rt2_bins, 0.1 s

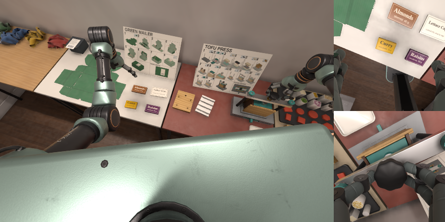R 395 -640 228, 0 0 -100, 72 69 0, 39, tips 0 -28 145, 12 28 146, -12 29 146. L 589 192 266, 0 0 -100, 0 -100 0, 126, tips 0 75 145, 12 -74 147, -12 -74 147. Base. Camera 111 -8 832, 39 -4 -92, -11 -99 0

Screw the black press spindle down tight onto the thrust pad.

0 128 128 128 129 130 85 206 128 128 128 128 128 128 128 128 128 128 128 128 128 128 128 0 128 128 128 128 128 128 128 128 128 128 128 128
